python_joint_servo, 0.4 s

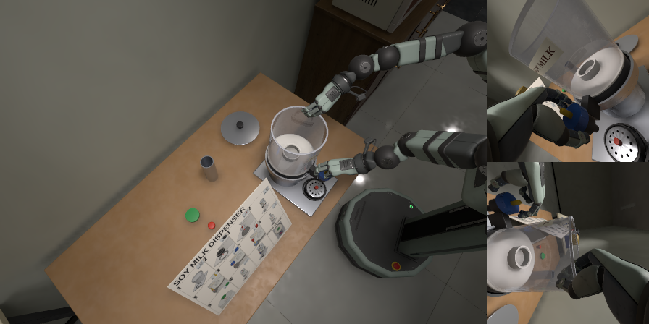R joints 119 8 47 64 -3 -23 -88, 667 64 323, 52 21 -83, 5 96 28, 0, tips 13 31 104, 18 40 104, 4 42 103, -11 48 101. L joints 140 -1 27 118 50 15 40, 529 178 204, 19 9 -98, -87 -45 -21, 57, tips 13 -4 105, 20 -74 105, 5 -74 105, -8 -34 55. Torso joints 695. Base. Camera 621 591 1030, 21 -35 -91, -89 -46 -3
right.servo_j([2.073, 0.134, 0.817, 1.111, -0.054, -0.406, -1.532])
right.gripper.move(0.000)
right.move_thumb(0.013, 0.031, 0.104)
right.move_index(0.018, 0.040, 0.104)
right.move_middle(0.004, 0.042, 0.103)
right.move_ring(-0.011, 0.048, 0.101)
left.servo_j([2.440, -0.023, 0.478, 2.064, 0.866, 0.260, 0.705])
left.gripper.move(0.057)
left.move_thumb(0.013, -0.004, 0.105)
left.move_index(0.020, -0.074, 0.105)
left.move_middle(0.005, -0.074, 0.105)
left.move_ring(-0.008, -0.034, 0.055)
torso.move(0.695)
base.move(0.000, 0.000, 0.000)

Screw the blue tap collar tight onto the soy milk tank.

right.servo_j([2.072, 0.137, 0.818, 1.115, -0.056, -0.399, -1.530])
right.move_thumb(0.021, 0.067, 0.082)
right.move_index(0.016, 0.025, 0.096)
right.move_middle(0.005, 0.027, 0.092)
right.move_ring(-0.010, 0.041, 0.098)
left.servo_j([2.447, 0.026, 0.450, 2.080, 0.793, 0.323, 0.585])
left.gripper.move(0.044)
left.move_thumb(0.013, -0.009, 0.105)
left.move_index(0.020, -0.065, 0.105)
left.move_middle(0.005, -0.065, 0.105)
